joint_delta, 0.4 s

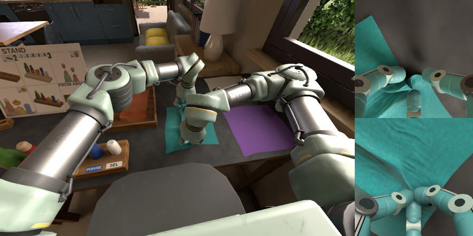R joints 89 33 -93 138 -142 110 73, 376 -111 14, 22 2 -97, -97 7 -22, 1, tips 0 -9 146, 10 2 145, -6 3 144. L joints 95 -14 -103 52 -119 93 36, 590 -131 18, 24 4 -97, 97 -7 24, 24, tips 0 20 146, 18 -10 147, -18 -10 147. Torso joints 238. Base. Head -10 48. Camera 103 -15 472, 66 -12 -75, -17 -98 0

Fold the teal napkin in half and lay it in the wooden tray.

R508503509502512502497499t500509495i486496493m509495494 L498498498498499499500505t500500500i499500500m495495503 B500500500 E500500
